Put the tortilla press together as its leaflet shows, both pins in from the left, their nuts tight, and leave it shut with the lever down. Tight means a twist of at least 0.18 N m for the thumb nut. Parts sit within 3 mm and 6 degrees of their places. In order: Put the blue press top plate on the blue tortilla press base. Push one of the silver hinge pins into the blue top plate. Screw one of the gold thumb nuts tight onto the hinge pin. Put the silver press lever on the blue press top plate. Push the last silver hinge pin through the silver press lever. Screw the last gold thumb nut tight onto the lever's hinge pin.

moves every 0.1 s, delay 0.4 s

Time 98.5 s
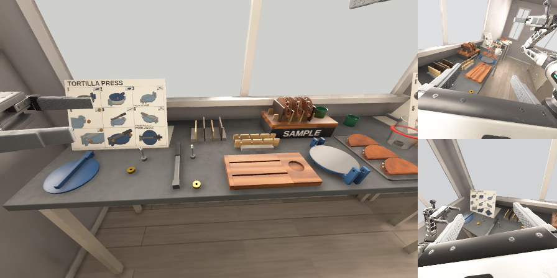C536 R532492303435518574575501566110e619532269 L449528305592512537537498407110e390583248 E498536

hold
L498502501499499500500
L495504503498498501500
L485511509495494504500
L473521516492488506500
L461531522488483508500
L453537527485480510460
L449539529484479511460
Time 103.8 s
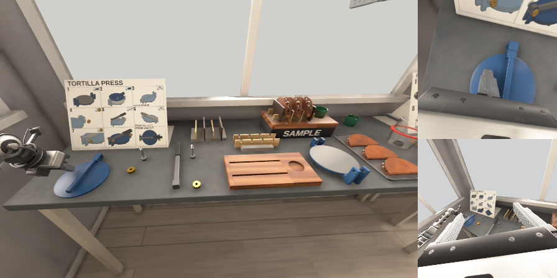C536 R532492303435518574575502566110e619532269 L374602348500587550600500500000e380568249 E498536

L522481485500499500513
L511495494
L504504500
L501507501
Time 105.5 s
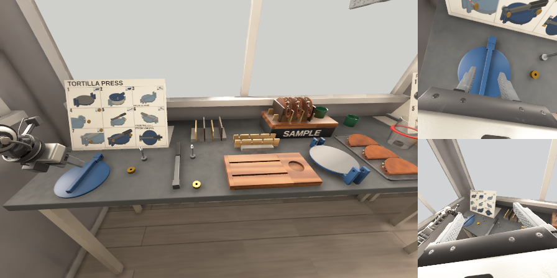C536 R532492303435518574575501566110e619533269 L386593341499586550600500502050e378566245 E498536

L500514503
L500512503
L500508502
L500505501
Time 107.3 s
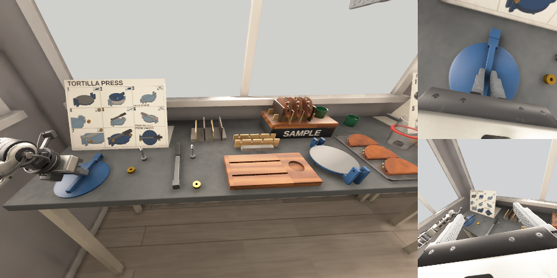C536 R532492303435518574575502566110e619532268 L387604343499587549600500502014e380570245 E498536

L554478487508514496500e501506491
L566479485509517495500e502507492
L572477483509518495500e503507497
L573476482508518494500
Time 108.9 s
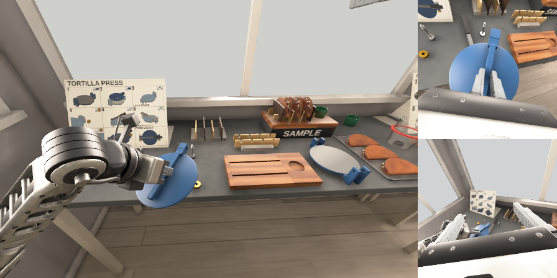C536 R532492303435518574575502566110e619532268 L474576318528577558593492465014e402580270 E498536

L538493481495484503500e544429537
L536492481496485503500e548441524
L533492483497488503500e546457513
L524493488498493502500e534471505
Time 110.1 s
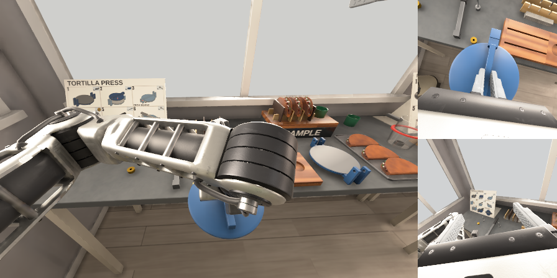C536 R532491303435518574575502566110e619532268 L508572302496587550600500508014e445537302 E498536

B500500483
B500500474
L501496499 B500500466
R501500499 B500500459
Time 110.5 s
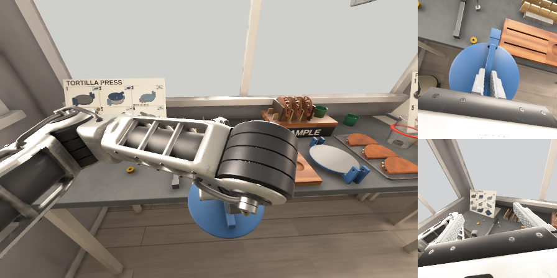C536 R532491303435518574575502566110e619532268 L508572302496587550600500508014e445537302 E498536

B500500452
B500500445
B500500439
B500500433
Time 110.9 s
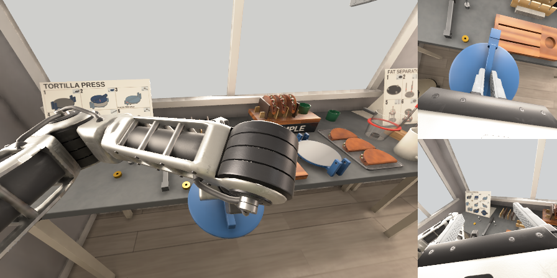C536 R532491303435518574575502566110e619532268 L508572302496587550600500508014e445537302 E498536

B500500429
L501496499 B500500425
B500500421
R501499499 B500500419
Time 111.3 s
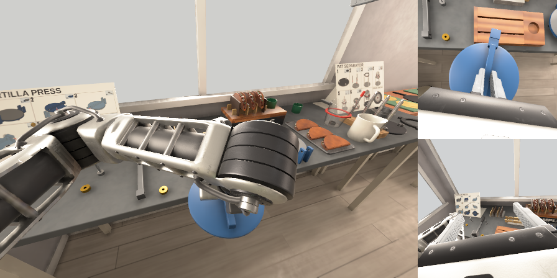C536 R532491303435518574575502566110e618532271 L508572302496587550600500508014e443537301 E498536

B500500418
R500500499 B500500417
B500500416
B500500418
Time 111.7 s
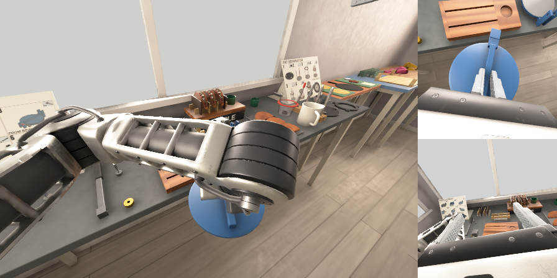C536 R532491303435518574575502566110e619532268 L508572302496587550600500508014e445537302 E498536

B500500420
B500500422
B500500425
B500500430
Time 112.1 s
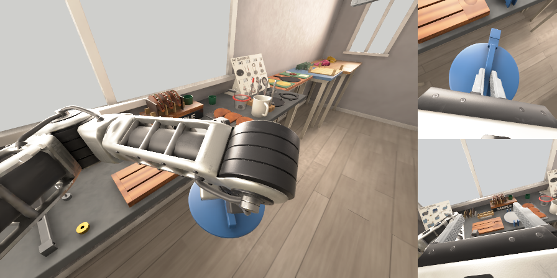C536 R532491303435518574575502566110e619532268 L508572302496587550600500508014e445537302 E498536

B500500435
B500500441
B500500447
B500500454
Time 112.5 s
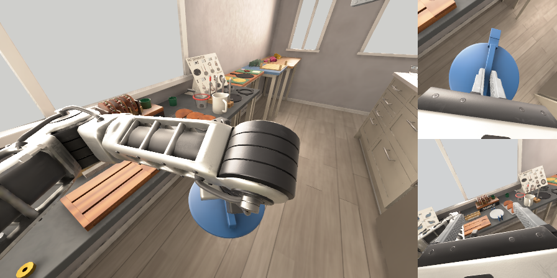C536 R532491303435518574575502566110e619532268 L508572302496587550600500508014e445537302 E498536

B500500461
R499500499 L499496499 B500500468
B500500476
R499499500 B500500485
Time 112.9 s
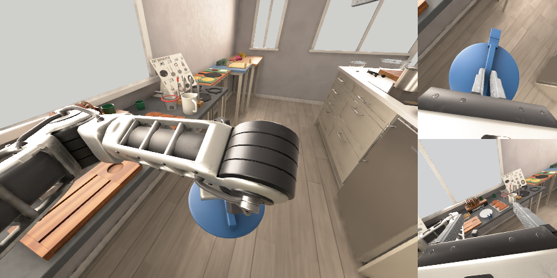C536 R532491303435518574575502566110e619532268 L508572302496587550600500508014e445537302 E498536

R499499500 L499496499 B500500493
B503500499
R499500499 B511500500
B520500500
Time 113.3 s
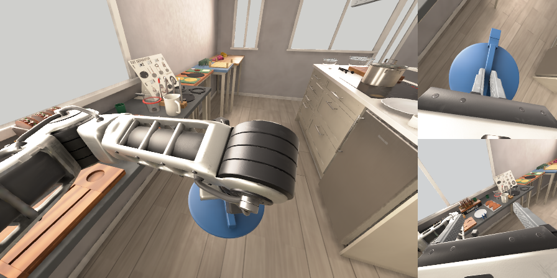C536 R532491303435518574575502566110e619532268 L508572302496587550600500508014e445537302 E498536

B529500500
B537500500
B545500500
L500497500 B551500500
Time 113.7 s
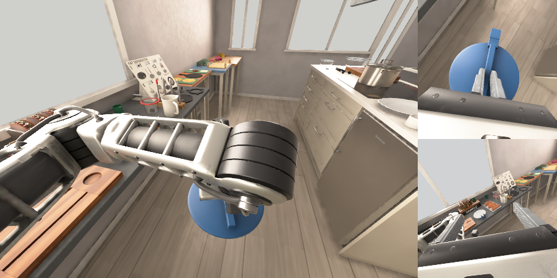C536 R532491303435518574575501566110e619532269 L508572302496587550600500508014e445537303 E498536

B557500500
B562500500
B566500500
B568500500
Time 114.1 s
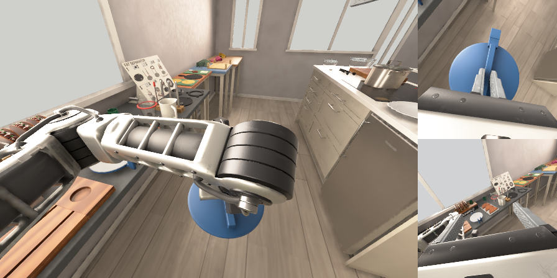C536 R532491303435518574575502566110e619532268 L508572302496587550600500508014e445537302 E498536

B570500500
B570500500
B569500500
B567500500
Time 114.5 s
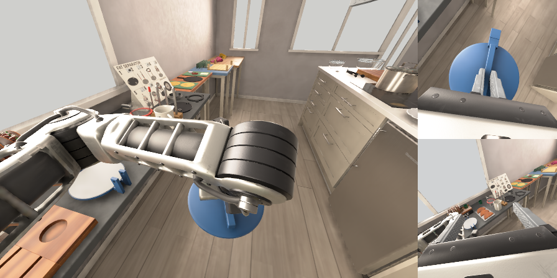C536 R532491303435518574575502566110e619532268 L508572302496587550600500508014e445537302 E498536

B564500500
B560500500
B554500500
B548500500
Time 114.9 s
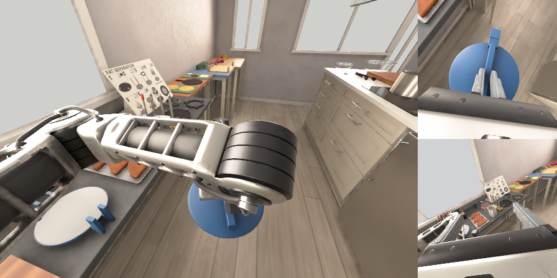C536 R532491303435518574575502566110e619532268 L508572302496587550600500508014e444537302 E498536

B540500500
B532500500
B524500500
B516500500
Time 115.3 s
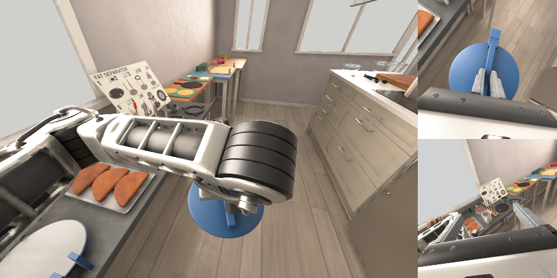C536 R532491303435518574575502566110e619532268 L508572302496587550600500508014e444537302 E498536

hold
B501500503
B500500510
B500500520
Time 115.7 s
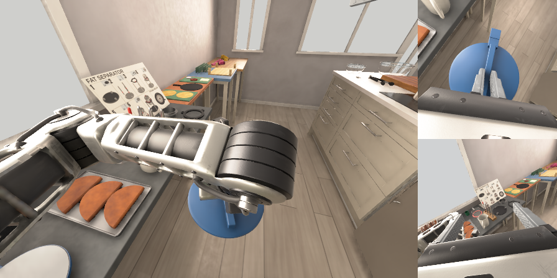C536 R532491303435518574575502566110e619532268 L508572302496587550600500508014e444537302 E498536

B500500529
L499496499 B500500536
R499499499 B501500543
B501500551
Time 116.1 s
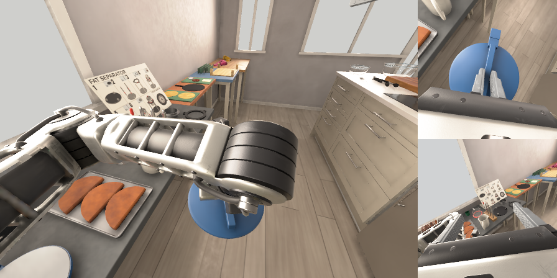C536 R532491303435518574575502566110e619532268 L508572302496587550600500508014e444537302 E498536

L499497500501499500500 B500500558
B500500564
L500496498 B500500569
B500500573
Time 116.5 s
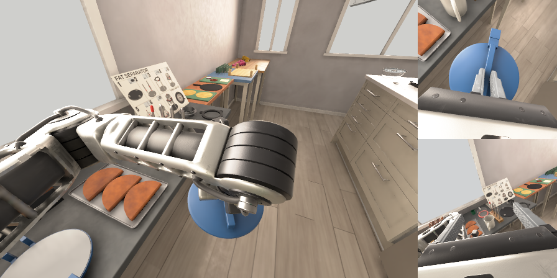C536 R532491303435518574575502566110e619532268 L508572302496587550600500508014e444537302 E498536

R499500500 L500496499 B500500576
R499500499 B500500580
B500500582
B500500583
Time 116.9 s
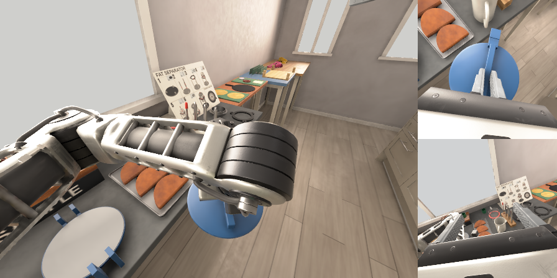C536 R532491303435518574575502566110e619532268 L508572302496587550600500509014e444538302 E498536

B500500583
B500500583
B500500581
B500500578
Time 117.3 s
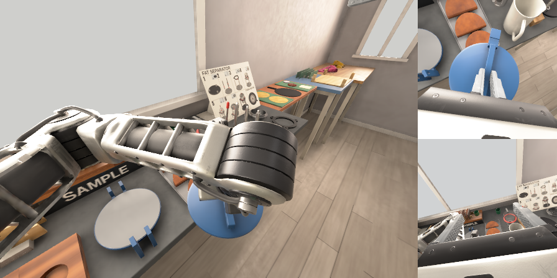C536 R532491303435518574575502566110e619532269 L508572302496587550600500509014e444537302 E498536

B500500575
B500500571
B500500567
B500500561
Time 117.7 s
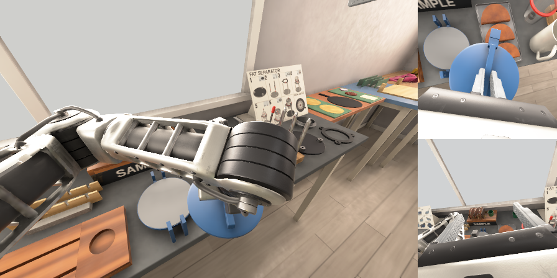C536 R532491303435518574575502566110e619532269 L508572302496587550600500509014e444537302 E498536

B500500554
B500500547
B500500540
B500500533
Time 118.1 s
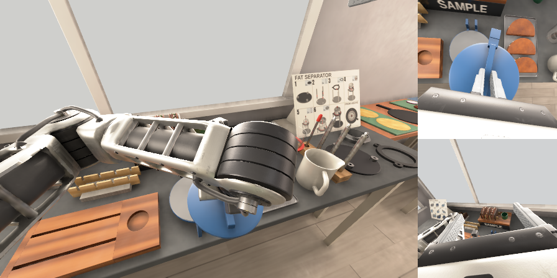C536 R532491303435518574575502566110e620532266 L508572302496587550600500509014e447537303 E498536

R501500499 L501496499 B500500524
B500500515
R501499498 L502496498501501500500 B500500507
R501499498 L501496498
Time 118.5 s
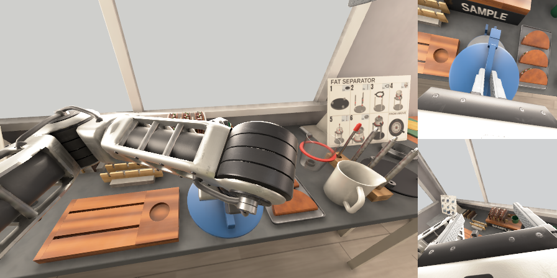C536 R532491303435518574575502566110e619532269 L508572302496587550600500509014e445537302 E498536

hold
hold
R500500500
hold
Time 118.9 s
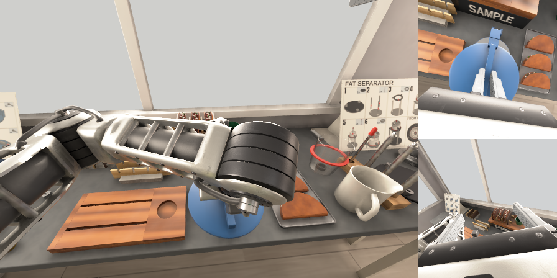C536 R532491303435518574575502566110e619532268 L508572302496587550600500508014e445537302 E498536

hold
R501504500500499499500 L501497499499500498500
R503510501499498498500e502503497 L502499500497500495500e490497500
R508524505497496496500e513515474 L504502502492500488500e476495500
R512537508496494495500e524512442 L506504504488501483500e466497498
R514540507496493494500e525494422 L506504504489501483500e467506496
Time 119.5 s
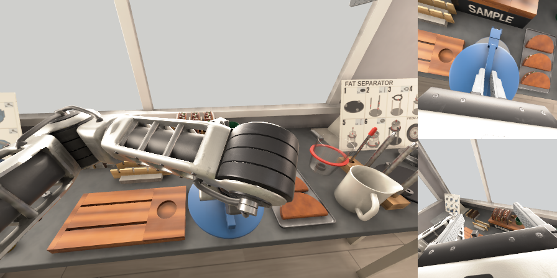C536 R532491303435518574575501566110e619532268 L508572302497587550600500508014e444538302 E498536

R512536505497493494500e516470418 L505502504491500485500e475512495
R511534506497494495500e505465434 L504503503491500487500e479517495
R514538508496494495460 L504503507492500489500e482515495
R518549511495492493460 L504506511495500491500e487513495
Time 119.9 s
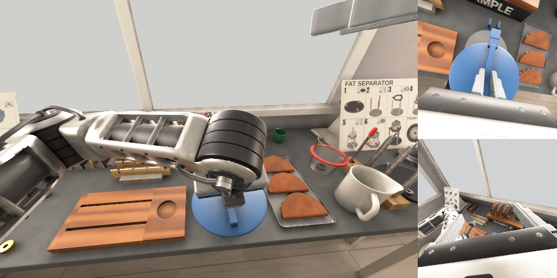C536 R536503306431525568571500571110e627535247 L510575303514592537598482508014e432539301 E498536

R522558512494491491460 L504507515498500495500e492509497
R522561512494490490500 L502507517500500500500e499504499
R522562511494489489500 L499507519504499506500e507498502
R522562512494489489500 L497507521510499513500e518488506
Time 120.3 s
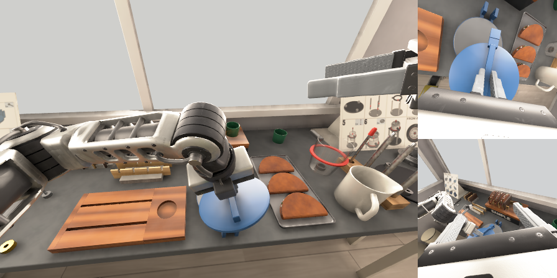C536 R541520309428535559563499578110e628525226 L512578306530592525593466511014e425546299 E498536

R521558511495490490480 L495506521515499519500e525481508
R519551509495492492500 L494502517516499521500
R515539507496494494500 L494499512515499519500
R509524504498496495500 L496500506510500513500
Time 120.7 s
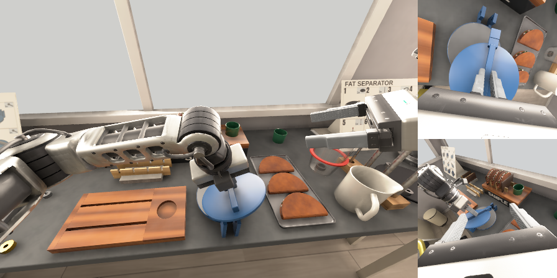C536 R551546315425550544550499586070e628527230 L512584314526592528595470511014e428545300 E498536

R504511502499498497500 L498502502506500507500
R501503500 L498504500
L499504499
L500504498
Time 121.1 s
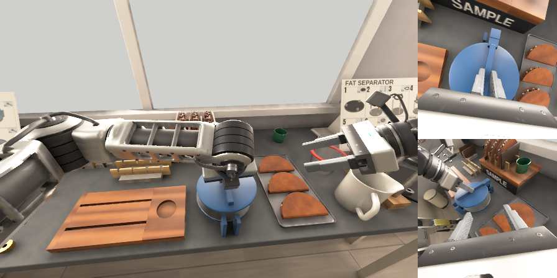C536 R558566319427560532540500592070e628532236 L510586321499588548600496508014e439539302 E498536

L500501498
hold
L500496499
hold
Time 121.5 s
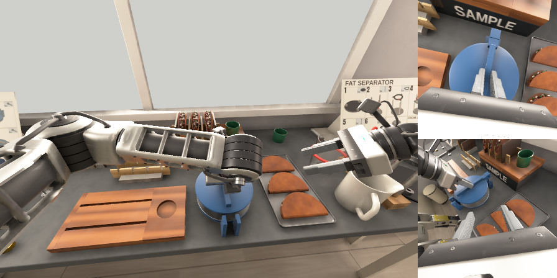C536 R559567319427562531539500592060e628532236 L510589322496586550600500508014e440540302 E498536

hold
hold
hold
R500499499
L501495499
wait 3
L500497499
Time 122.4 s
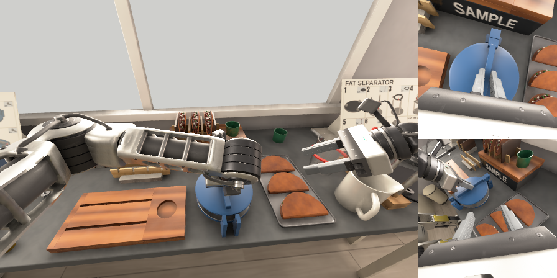C536 R559567319427562531539500592060e628532236 L510590322496586550600500508014e440540302 E498536

L500498499
R500500499 L500499500
L500499500
L500499499
L500500499
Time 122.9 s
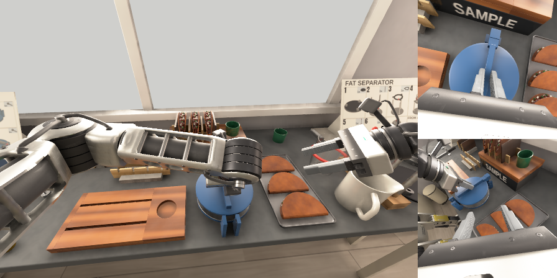C536 R559567319427562531539500592060e628532236 L510590322496586550600500508014e440540302 E498536

L500500499
L500500499
hold
L500499498
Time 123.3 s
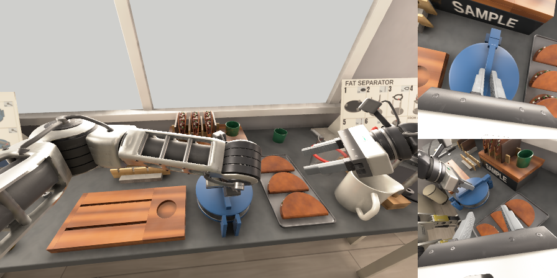C536 R559567319427562531539500592060e628532236 L510592322496586550600499508014e440541302 E498536

L500500498501500501500
L500501499
L501500499
L500500499
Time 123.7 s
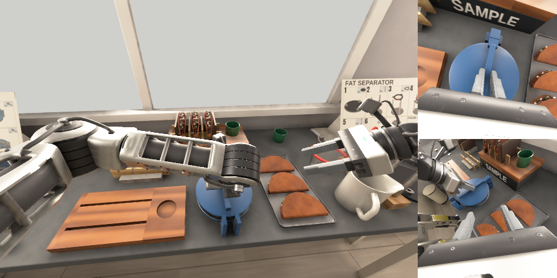C536 R559567319427562531539500592060e628532236 L510593322496586550600500509014e440542302 E498536

L500500499
L500499499
L500499498
L500500498
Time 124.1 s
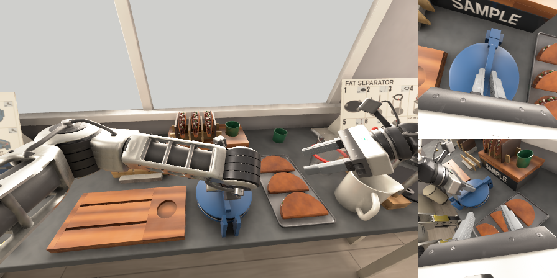C536 R559567319427562531539500592060e628532236 L510595322495586550600500508014e441543302 E498536

L500500499
L500499499
hold
L500497499
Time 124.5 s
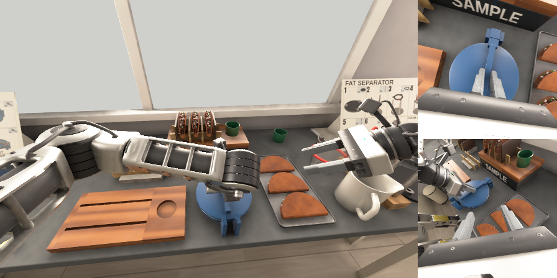C536 R559567319427562531539500592060e628532236 L510597322495586551600500508014e441544302 E498536

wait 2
E507501
E529505
E561511
E593517
E614520
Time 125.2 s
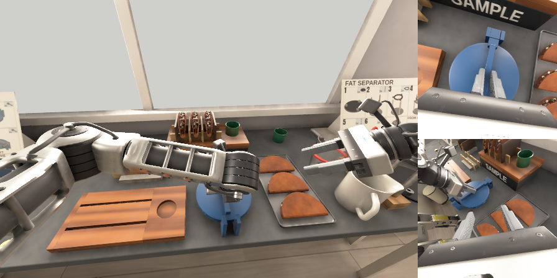C536 R559567319428562531539500592060e628532235 L511597322496586550600500508014e441544302 E498536

E617521
E601518
E568512
hold
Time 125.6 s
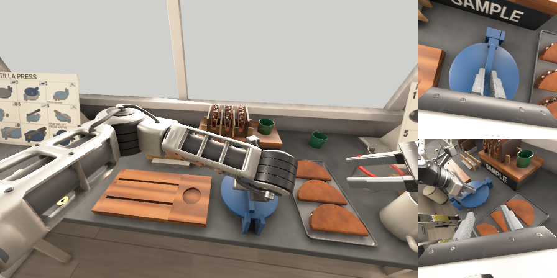C539 R585566295441562553567500574060e624531194 L540596313512586549597500475014e468543317 E517539

hold
hold
hold
hold
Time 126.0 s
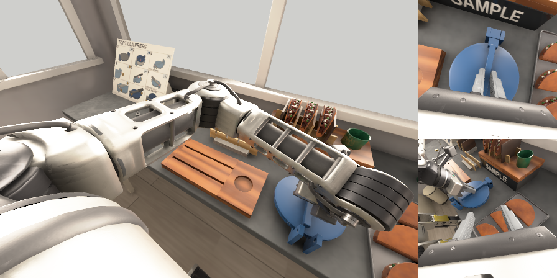C543 R603565261463562570589500547060e605529153 L567595294528586542582500443014e501541323 E537543

hold
L500501500501500500531
hold
hold
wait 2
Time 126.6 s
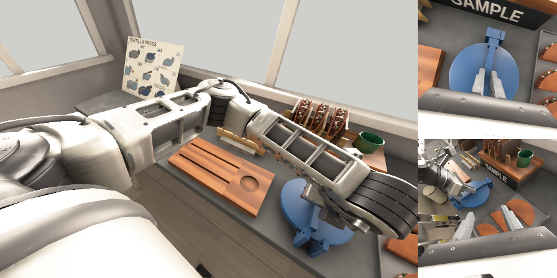C543 R604565260464562570589500545060e604529151 L568595293529586541582500442015e503541322 E538543

L500498499
L500494499
L499484499
L497475499
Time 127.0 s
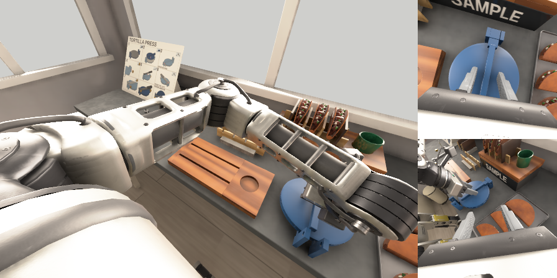C543 R604565260464562570589500545060e604529151 L569595293529586542582501442045e503541322 E538543

L492472504500499500500
L484475511501497501500
L471478524502495501500e477479517
Re499498500 L458481536503494501500e463472523
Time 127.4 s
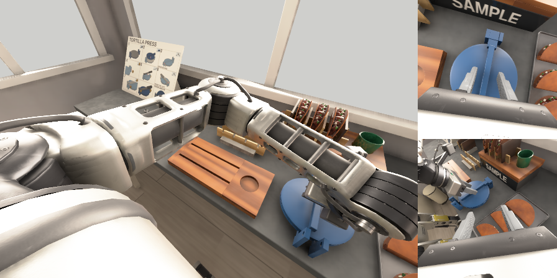C543 R604565260464562570589500545060e604529151 L568590293529586542582501442045e503538323 E538543

L450482544504492502500e452471525
L447481546505491503500e446470522
L446481546505491503500e443477517
L445483546505492502500e437486513
